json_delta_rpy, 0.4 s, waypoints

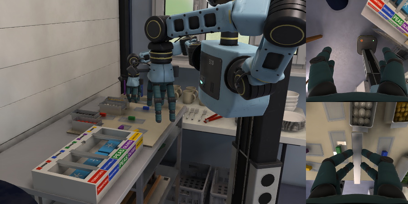R 317 -568 113, 0 -1 -100, -47 -88 1, 15, tips 18 -15 130, 19 16 130, -19 16 130, -19 -16 130. L 347 220 338, 0 0 -100, 0 -100 0, 112, tips 19 66 131, 19 -66 131, -19 -66 131, -19 66 131. Base. Camera 521 981 619, -19 -93 -32, -98 19 1

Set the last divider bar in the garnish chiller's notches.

{"right": {"position": {"x": 78.0, "y": 158.0, "z": 10.3}, "rotation": {"roll": 0.5, "pitch": 0.2, "yaw": -0.2}, "grip": 0.01, "thumb": {"thumb_x": 0.0, "thumb_y": 17.8, "thumb_z": -7.9}, "index": {"index_x": 0.0, "index_y": -27.9, "index_z": -15.0}, "middle": {"middle_x": 0.0, "middle_y": -28.9, "middle_z": -16.0}, "ring": {"ring_x": 0.0, "ring_y": 27.8, "ring_z": -14.9}}, "left": {"position": {"x": -0.2, "y": 0.3, "z": 0.0}}}
